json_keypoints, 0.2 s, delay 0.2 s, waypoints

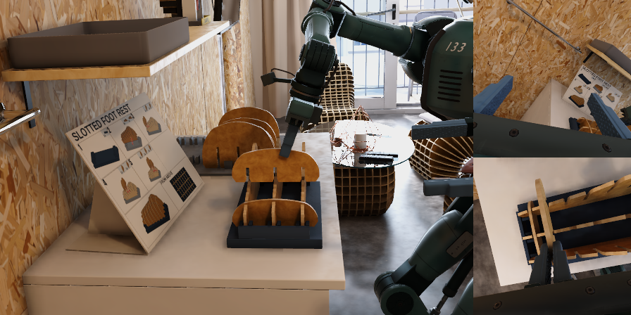R 486 71 188, 33 -6 -94, -19 -98 0, 5. L 354 508 298, 97 -23 -7, -19 -92 35, 110. Base. Camera 646 1229 546, -4 -95 -30, -100 6 -5
{"right": {"points": [445.9, 78.6, 300.9, 488.0, 83.3, 187.9, 483.3, 58.4, 188.0]}, "left": {"points": [237.3, 535.4, 306.3, 341.6, 448.6, 320.7, 366.1, 567.6, 274.6]}, "base": [0.0, 0.0, 0.000]}

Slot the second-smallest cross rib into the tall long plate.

{"right": {"points": [447.6, 79.4, 260.1, 489.0, 81.0, 147.0, 485.2, 61.1, 147.2]}, "left": {"points": [237.9, 535.1, 306.6, 342.2, 448.2, 320.9, 366.7, 567.3, 274.8]}, "base": [0.4, 0.1, 0.001]}
